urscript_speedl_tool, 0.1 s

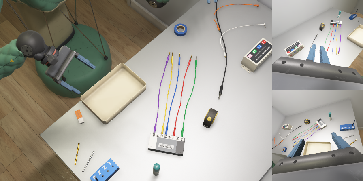R -205 987 555, 76 57 -31, -48 18 -86, 92. L 279 1018 928, 10 56 -83, -97 25 6, 15. Camera 1289, -2 89 46, 100 3 0

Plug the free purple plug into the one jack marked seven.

speedl(in_tool([0.018, -0.024, 0.243, 0.03, -0.07, -0.33]), a=5) # right
rq_move(42) # right
speedl(in_tool([0.014, 0.055, 0.061, -0.12, -0.21, 0.71]), a=5) # left
rq_move(220) # left
